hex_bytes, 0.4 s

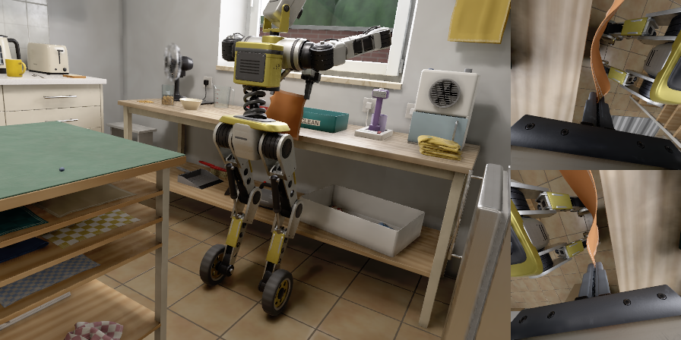R 254 150 1812, -9 99 -14, 53 16 83, 2. L 99 151 1911, -9 99 -14, -53 -16 -83, 2. Base. Camera 1121, 2 28 96, 100 -8 0

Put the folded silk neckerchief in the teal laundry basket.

7FA8AE99C8117E4802F427F97579997DE7FA7FEF46800800800
